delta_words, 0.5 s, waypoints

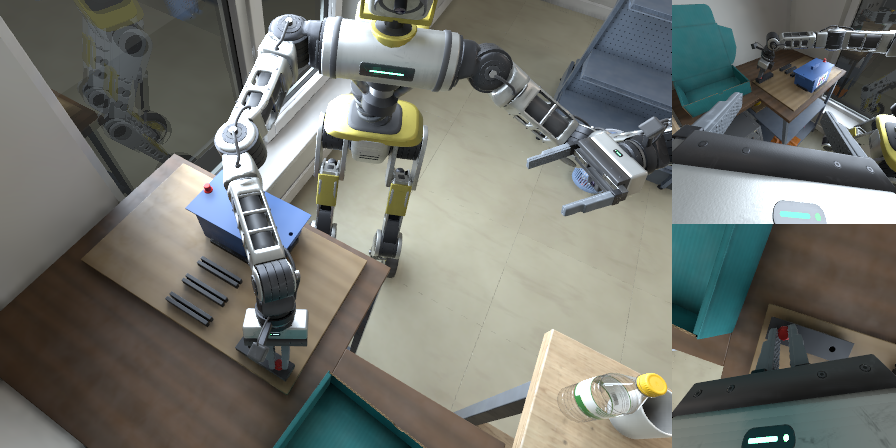R -69 783 177, 0 92 -40, -100 0 0, 13. L 400 517 419, -93 32 -20, -15 17 97, 110. Base. Camera 837, 4 85 53, 100 -5 0

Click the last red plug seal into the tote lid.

R up 83 away 24 close 13 L right 0
